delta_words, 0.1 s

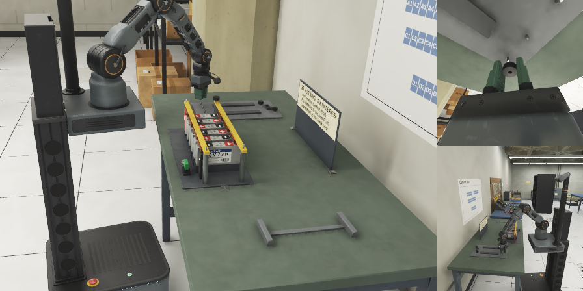R -56 687 2002, 0 100 0, -53 0 -85, 25. Base. Camera 739, 2 42 91, 100 -4 0

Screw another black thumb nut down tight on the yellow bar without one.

R left 3 up 31 near 22 ccw 10 close 25 B500500500
